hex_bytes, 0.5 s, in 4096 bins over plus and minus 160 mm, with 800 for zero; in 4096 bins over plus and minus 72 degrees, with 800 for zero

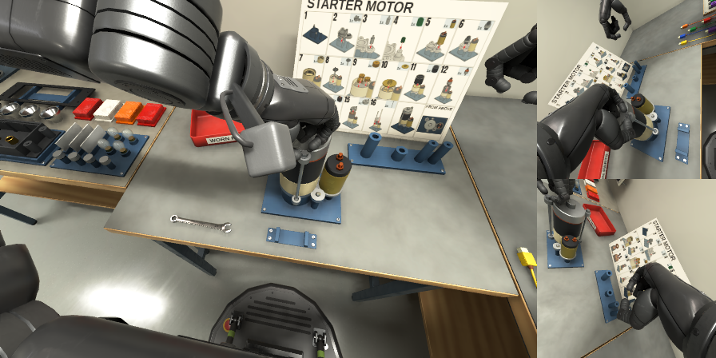R 345 204 265, 0 100 0, -63 0 78, 8, tips 17 30 106, 18 64 108, 6 43 74, -10 41 66, -21 39 60. L 46 247 203, 11 99 6, -85 12 -50, 5, tips 18 -33 106, 18 -62 108, 6 -43 74, -10 -40 66, -22 -39 59. Base. Camera 1266, -2 84 54, 100 3 0

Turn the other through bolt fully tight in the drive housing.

800800800800800800E918008008008008008008008008008008008008008008008028158557FD7FB7CEFFF8137E47E381483B7E0800800800800800800800800800800800800
